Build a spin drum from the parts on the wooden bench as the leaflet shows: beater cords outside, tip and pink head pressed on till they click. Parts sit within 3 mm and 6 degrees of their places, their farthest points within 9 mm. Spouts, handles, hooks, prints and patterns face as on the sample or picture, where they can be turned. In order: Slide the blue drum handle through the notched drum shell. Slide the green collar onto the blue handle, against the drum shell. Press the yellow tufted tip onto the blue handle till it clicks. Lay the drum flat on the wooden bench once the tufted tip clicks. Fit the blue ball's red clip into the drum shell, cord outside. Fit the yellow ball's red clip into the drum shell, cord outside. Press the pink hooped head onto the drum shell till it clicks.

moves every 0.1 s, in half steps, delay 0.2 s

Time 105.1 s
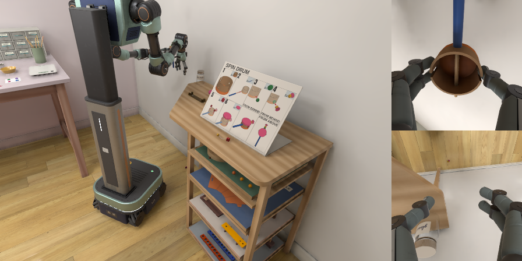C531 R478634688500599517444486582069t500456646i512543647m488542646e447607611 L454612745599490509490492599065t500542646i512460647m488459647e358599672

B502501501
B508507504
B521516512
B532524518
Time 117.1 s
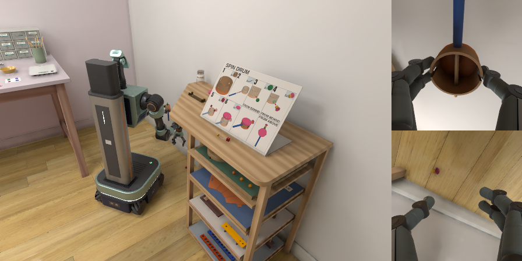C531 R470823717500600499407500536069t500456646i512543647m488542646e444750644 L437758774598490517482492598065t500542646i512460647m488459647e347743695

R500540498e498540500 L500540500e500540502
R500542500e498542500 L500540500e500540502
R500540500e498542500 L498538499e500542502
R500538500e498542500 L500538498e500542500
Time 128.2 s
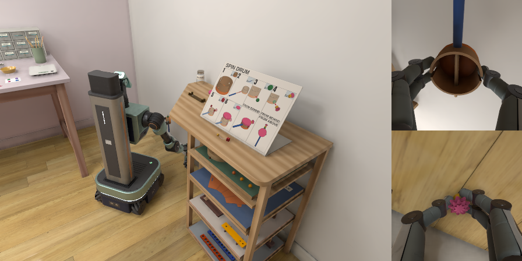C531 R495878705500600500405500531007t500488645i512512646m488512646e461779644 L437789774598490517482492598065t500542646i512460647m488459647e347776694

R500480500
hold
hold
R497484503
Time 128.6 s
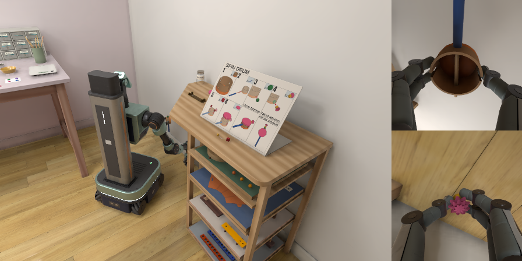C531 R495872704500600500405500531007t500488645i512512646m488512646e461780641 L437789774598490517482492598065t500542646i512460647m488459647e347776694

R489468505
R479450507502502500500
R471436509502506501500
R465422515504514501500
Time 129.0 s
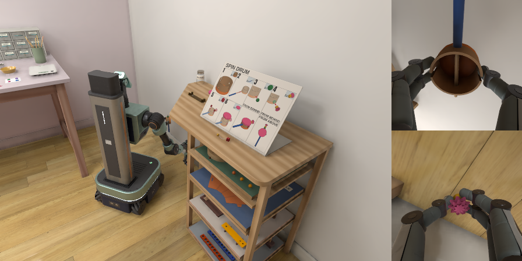C531 R493868705500600500405500532007t500488645i512512646m488512646e459781638 L437789774598490517482492598065t500542646i512460647m488459647e347776694

R462418520505520503500
R460416520507524502500
R458414521507528502500
R457412519507528502500
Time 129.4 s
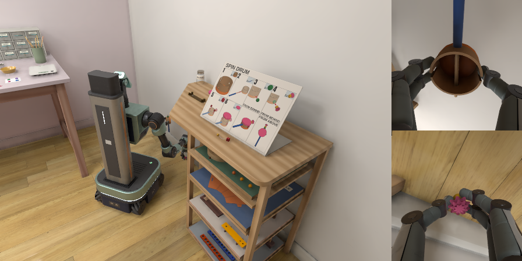C531 R485851709499600504409498542007t500488645i512512646m488512646e455783634 L437789774598490517482492598065t500542646i512460647m488459647e347776694

R458414521507528504500
R460416520507528504500
R458414521509528502500
R461420518507526502500
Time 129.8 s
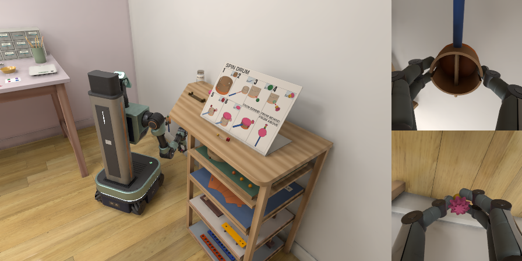C531 R476833714498600510421493561007t500488645i512512646m488512646e449784634 L437789774598490517482492598065t500542646i512460647m488459647e347776694

R463422517507524502500
R471438515505518503500
R478456512504514501500i500494498m500494498
R489474505502508501500
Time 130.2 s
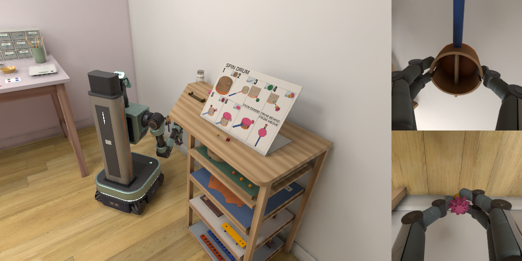C531 R468816718499599516434488574007t500488645i512512646m488512646e442784639 L437789774598490517482492598065t500542646i512460647m488459647e347776694

R496490501
hold
hold
hold
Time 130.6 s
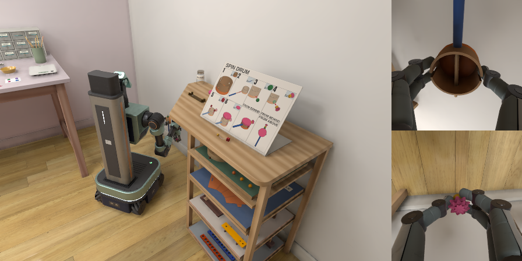C531 R466811719499599517437486577007t500488645i512512646m488512646e441784640 L437789774598490517482492598065t500542646i512460647m488459647e347776694

R500496500 L500494500
R500490500e500492500 L500488500e500492502
R500482498e498482500 L500482498e500482502
R500476498e498476500 L498476499e500474502
R500470500e498470500 L498470499e500470502
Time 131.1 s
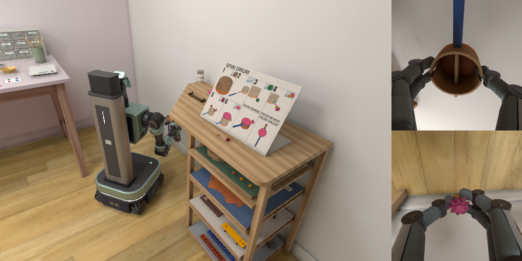C531 R466809719499599517437486577007t500488645i512512646m488512646e441782640 L437787774598490517482492598065t500542646i512460647m488459647e347774694

R500464500e500464500 L500462500e500464502
R500458500e500460500 L500456500e500460502
R500454498e500460502 L500452498e500460500
R500446498e499458504 L500448498e500460498
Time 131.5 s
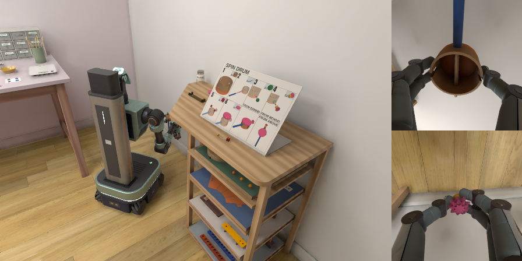C531 R466802719499599517437486577007t500488645i512512646m488512646e441775640 L437779774598490517482492598065t500542646i512460647m488459647e347767694

R500448500e499456504 L500450498e500458500
R500454500e499458502 L500454500e500456502
R500460500e498460500 L500458500e500458502
R500458500e498460500 L500458500e500458502
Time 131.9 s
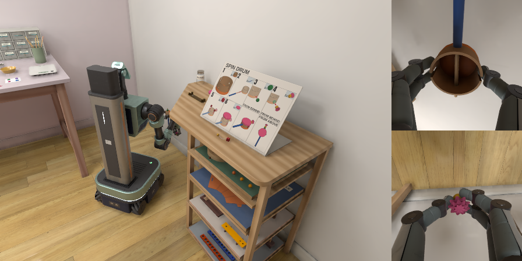C531 R466791719499599517437486577007t500488645i512512646m488512646e441766641 L437769774598490517482492598065t500542646i512460647m488459647e347758694

R500458500e498460500 L500458498e500460502
R500456498e499460502 L498456499e500460500
R500460498e498460500 L498458499e500460502
R500458500e498458500 L500456498e500458502
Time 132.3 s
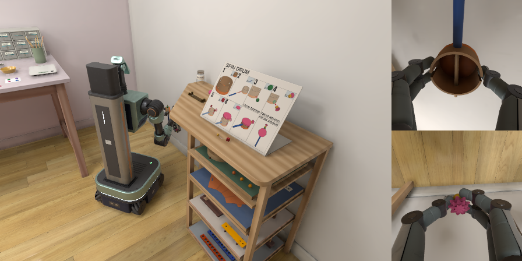C531 R466782719499599517437486577007t500488645i512512646m488512646e441757641 L437760774598490517482492598065t500542646i512460647m488459647e347749694

R500454500e499458502 L500454500e500456502
R500456498e499460502 L500458500e500458502
R500460498e498460500 L500460498e500460502
R500462500e498460500 L500460498e500458502
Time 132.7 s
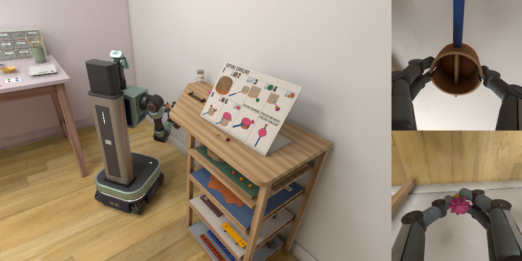C531 R466773719499599517437486577007t500488645i512512646m488512646e441748641 L437751774598490517482492598065t500542646i512460647m488459647e347740694

R500456500e499458502 L500456498e500458502
R500456498e499458502 L498456500e500458502
R500456498e498458500 L498456499e500458502
R500456498e499458502 L500456498e500458502
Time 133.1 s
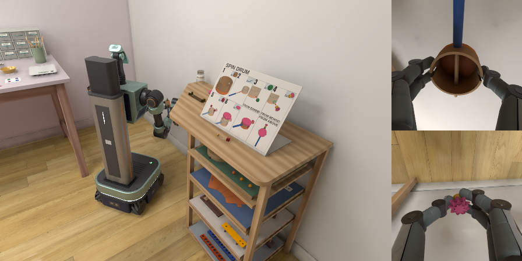C531 R466764719499599517437486577007t500488645i512512646m488512646e441739641 L437742774598490517482492598065t500542646i512460647m488459647e347731694

R500456500e499458502 L500454498e500456502
R500460500e498458500 L500458500e500458502
R500456498e499458502 L500454500e500458502
R500456498e499460502 L500456498e500458502
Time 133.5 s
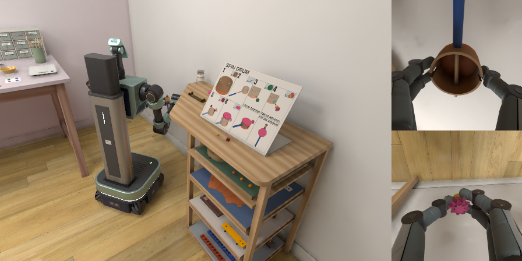C531 R466755719499599517437486577007t500488645i512512646m488512646e441730641 L437733774598490517482492598065t500542646i512460647m488459647e347722694

R500458500e499460502 L500458498e500458502
R500460500e498460500 L500460498e500458502
R500458498e498458500 L498456499e500458502
R500456498e498458500 L498454499e500458502
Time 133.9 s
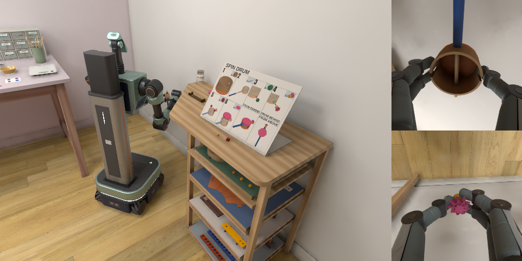C531 R466746719499599517437486577007t500488645i512512646m488512646e441721641 L437724774598490517482492598065t500542646i512460647m488459647e347713694

R500456498e499458502 L500456498e500458502
R500456500e499458502 L500456498e500458502
R500456500e499458502 L500456500e501456504
R500458498e498458500 L500458500e501456504
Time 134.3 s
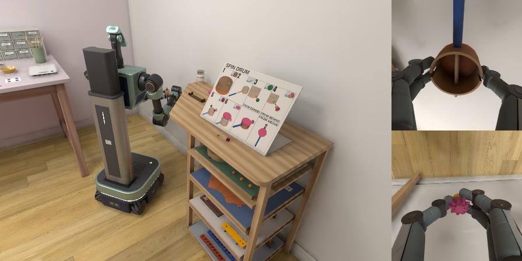C531 R466737719499599517437486577007t500488645i512512646m488512646e441712641 L437715774598490517482492598065t500542646i512460647m488459647e347704693

R498458499e498460500 L500458498e500458502
R498458499e499458502 L498458499e500458502
R500458498e499460502 L498458499e500458502
R500458500e500458502 L500456498e500458502
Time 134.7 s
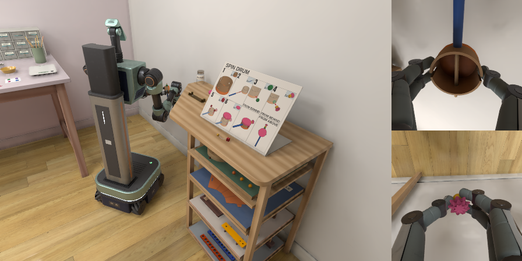C531 R466728719499599517437486577007t500488645i512512646m488512646e441703641 L437706774598490517482492598065t500542646i512460647m488459647e347695694

R500456500e500458502 L500456498e500458502
R500456498e499458502 L500456498e500458502
R500458498e498458500 L500458498e501458504
R500464498e498458499 L500462498e501456504
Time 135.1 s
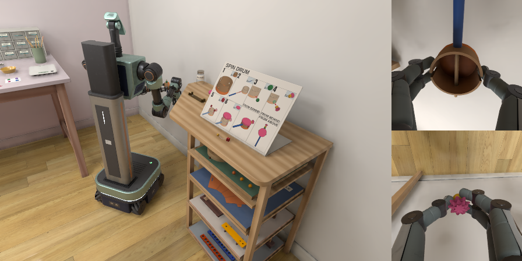C531 R466719719499599517437486577007t500488645i512512646m488512646e441693641 L437697774598490517482492598065t500542646i512460647m488459647e347686693

R500470498e497460497 L500468498e500456506
R500474498e498468499 L498474499e500466506
R500482498e498482500 L498482499e501480504
R500490498e499492502 L500488498i500514498m500516497e500492502
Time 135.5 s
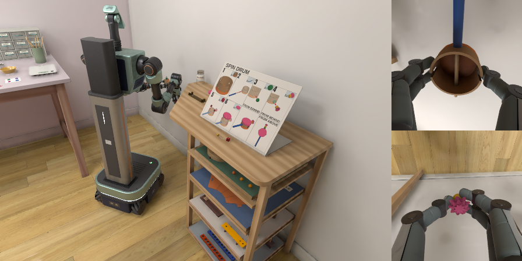C531 R466712719499599517437486577007t500488645i512512646m488512646e441685640 L437690774598490517482492598065t500542646i512460647m488459647e347677694

hold
L500496498
hold
hold
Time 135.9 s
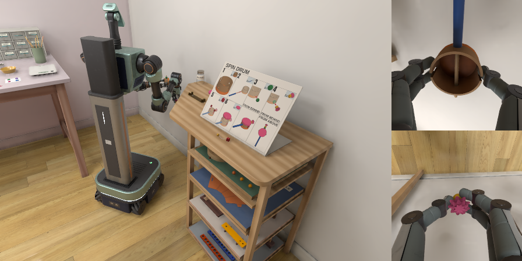C531 R466712719499599517437486577007t500488645i512512646m488512646e441684640 L437689774598490517482492598065t500542646i512460647m488459646e347676694

hold
R498490500 L498490499
R498484500e499486502 L498482499e501486504
R500476498e498474500 L500476500e501472504
R500470498t500506498i500494497m500493497e500468500 L500468498e501466506
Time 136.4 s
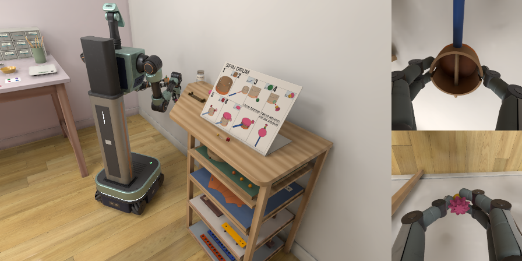C531 R466710719499599517437486577007t500488645i512512646m488512646e441683640 L437688774598490517482492598065t500542646i512460647m488459646e347675694

R500462498e500464502 L500462498e500462502
R500454498e499460504 L500454498e500460502
R500448498e500458506 L500448498e500460500
R500450498e499458504 L500450498e500460500
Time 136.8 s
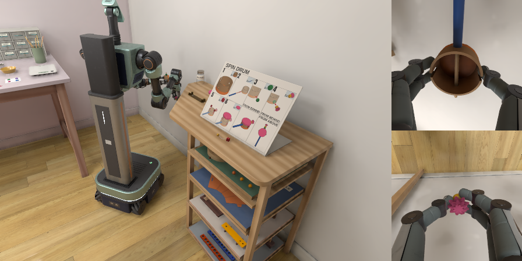C531 R466702719499599517437486577007t500487645i512511645m488511646e441676640 L437680774598490517482492598065t500542646i512460647m488459646e347668694

R498454499e499458504 L500454498e500458502
R498456499e499458502 L498456499e500458502
R500458500e500458502 L498458499e500458502
R500456500e500458502 L498456499e500456502
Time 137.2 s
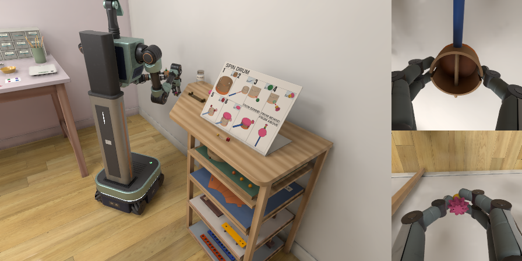C531 R466692719499599517437486577007t500487645i512511645m488511645e441667641 L437670774598490517482492598065t500542646i512460647m488459646e347659693

R500456498e500458502 L500454498e501456504
R500456498e499458502 L500454498e500458502
R500458498e499460502 L500456498e500458502
R500460498e499460502 L500460498e501458504
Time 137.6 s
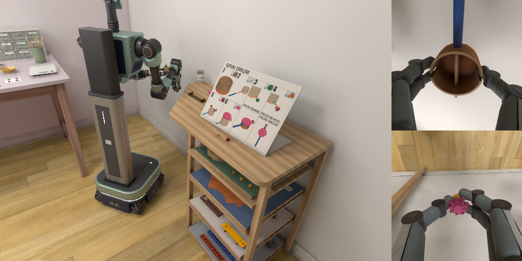C531 R466683719499599517437486577007t500487645i512511645m488511645e441657641 L437661774598490517482492598065t500542646i512460647m488459646e347650693

R500456498e499458502 L500456498e500458502
R500456498e499458502 L500456498e500458502
R500458498e499460502 L498460499e501458504
R500460498e498458500 L498458499e501458504
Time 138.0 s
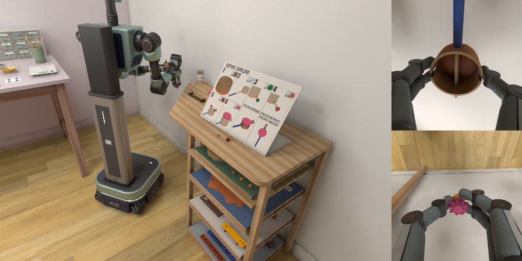C531 R466674719499599517437486577007t500487645i512511645m488511645e441648641 L437652774598490517482492598065t500542646i512460647m488459646e347641693

R498458499e499458502 L498456499e500458502
R498458499e499458502 L500456498e500458502
R500456498t500508497i500495499m500494498e500458502 L500456498e500458502
R500458498e500458502 L500458498e501458504
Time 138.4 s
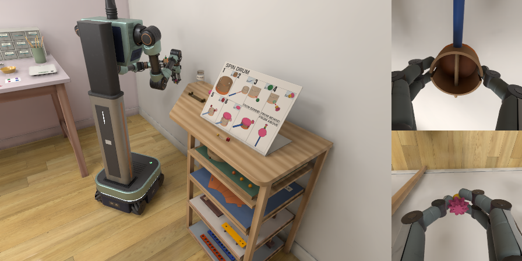C531 R466665719499599517437486577007t500487645i512511645m488511645e441639641 L437643774598490517482492598065t500542646i512460647m488459646e347632693

R500458498e499458502 L500458498e500458502
R500456498e499458502 L500456498e500458502
R500458498e499460502 L497456497e500458502
R500458498e499458502 L497458497e500458502
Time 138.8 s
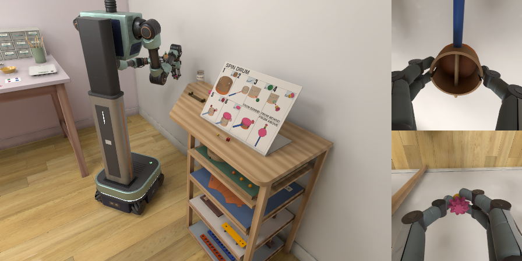C531 R466656719499599517437486577007t500487645i512512646m488512646e441630641 L437634774598490517482492598065t500542646i512460647m488459646e347623693

R498458499e499458502 L498456499e501456504
R498456499e499458502 L500454498e501456504
R500458498e500460502 L500458498e501458504
R500460498e500460502 L500460498e501458504
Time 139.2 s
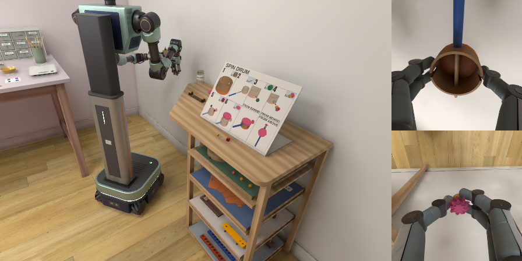C531 R466647719499599517437486577007t500487645i512512646m488512646e441621641 L437625774598490517482492598065t500542646i512460647m488459646e347614693

R500458498e500458502 L500456498e501458504
R500458498e499458502 L498456499e501456504
R500462498e498458500 L497464497e501456506
R500472498e498464499 L497474497e500460506
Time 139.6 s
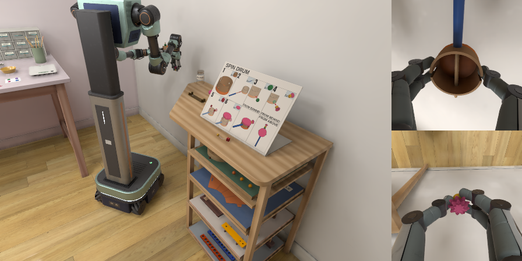C531 R466638719499599517437486577007t500487645i512512646m488512646e441612641 L437616774598490517482492598065t500542646i512460647m488459646e347605693

R498482499e498476500 L500480498e501472506
R498490499e499490502 L500488498e501486504
hold
R500496498
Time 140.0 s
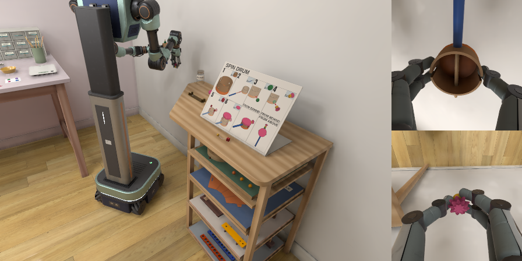C531 R466634719499599517437486577007t500487645i512512646m488512646e440607640 L437612774598490517482492598065t500542646i512460647m488459646e347599694

hold
hold
R492496500502500501500 L485496491496498493500
R482494502503498505500 L469496485490494484500
R471490507504494509500 L445498477484490475500
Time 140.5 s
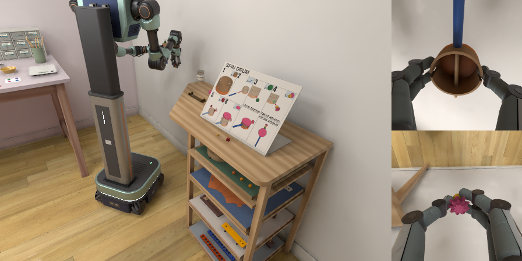C531 R465634719499598517437486577007t500487645i512512646m488512646e440607640 L436612774598488518482494598065t500542646i512460647m488459646e347600693

R465488509505494511500 L428496468479486466500
R461488510507494513500 L419498464479484464500
R463488509507494513500 L422496468481484466500
R471488507507494511500 L440494476485488475500
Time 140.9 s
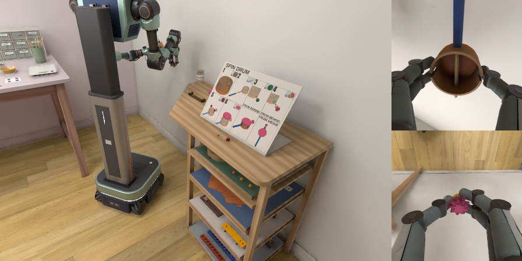C531 R458633721490597521436478573007t500487645i512512646m488512646e438607641 L422612768591471530473513595065t500542646i512460647m488459646e339606680

R481490505504496509500 L459496483489492482500
R490496502 L480498493
hold
R500498498
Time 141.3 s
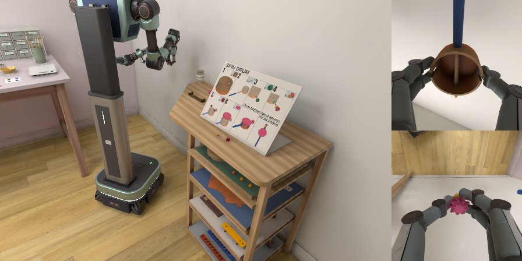C531 R453631723483596524435471571007t500487645i512512646m488512646e437607641 L412611765584462538469525592065t500542646i512460647m488459646e335608673

hold
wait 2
R499498496
R499498494
R499498496
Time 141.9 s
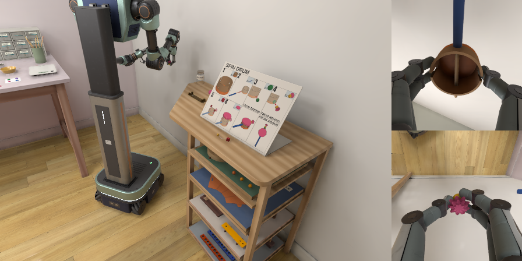C531 R453631723483596524435471571007t500487645i512512646m488512646e437607641 L412611765584461538469524592065t500542646i512460647m488459646e335608673

hold
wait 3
Ri500494497m500494498 B500500499
B499499498
B499499497
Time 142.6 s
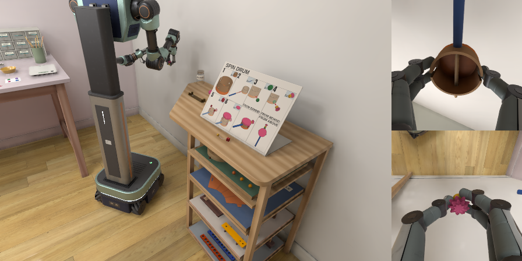C531 R453631722483596523435471571007t500487645i512512646m488512646e437607641 L412611765584461538469524592065t500542646i512460647m488459646e335608673

B499499497
B499498497
B498498496
B497498495
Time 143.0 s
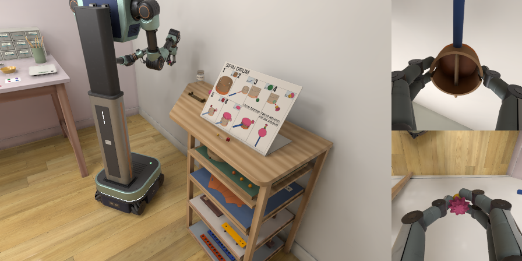C531 R455631721483596524436471571007t500487645i512511646m488512646e437607640 L414611764584461537470524592065t500542646i512460647m488459646e336608672

B497498494
B498498494
B498498494
B497497494
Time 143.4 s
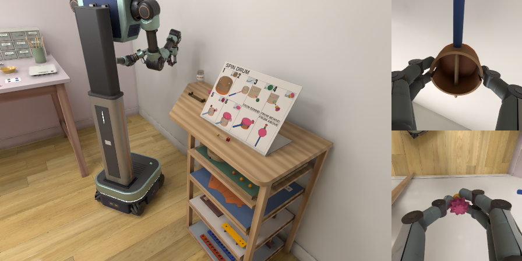C531 R457631719484596524437471572007t500487645i512511646m488512646e438607637 L417611762585461536472524593065t500542646i512460647m488459646e337608672

B497497493
B497497493
B497497492
B496496492
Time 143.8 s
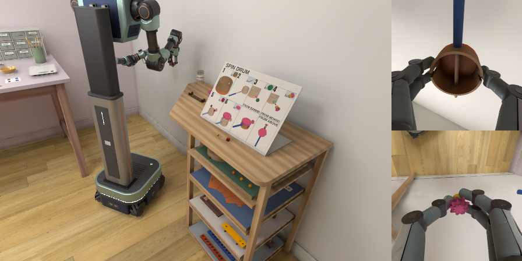C531 R459631716484596524438471573007t500487645i512511646m488512646e439607634 L420611760586461534474524593065t500542646i512460647m488459646e339608671

B496496492
B496497492
B496497491
B496496491
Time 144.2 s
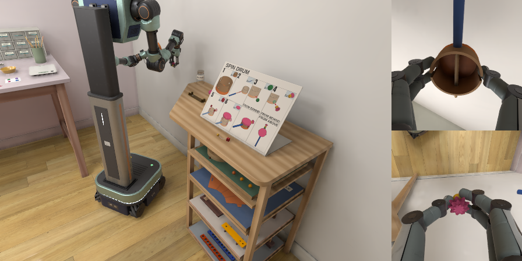C531 R462631711485596525440471575007t500487645i512511646m488512646e440607630 L424611757586461532476524594065t500542646i512460647m488459646e341608670

B496496491
B496497491
B496497491
B496496491
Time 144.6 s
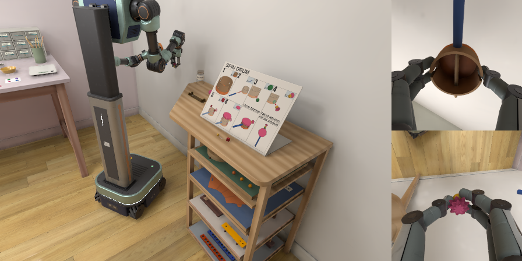C531 R465631707486596525442471576007t500487645i512511646m488512646e441607626 L429611753587461530478524595065t500542646i512460647m488459646e343608668

B496496491
B496496492
B497497492
B497497492
